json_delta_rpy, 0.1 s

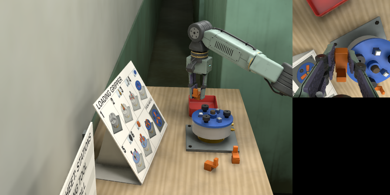R 672 211 1011, -1 -1 -100, -98 18 1, 25. Base. Camera 291 1678 1656, 34 -85 -40, -93 -38 0

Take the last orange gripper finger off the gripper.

{"arm": {"position": {"x": 15.6, "y": -4.5, "z": -15.2}, "rotation": {"roll": 0.5, "pitch": 0.0, "yaw": 0.5}, "grip": 0.14}}
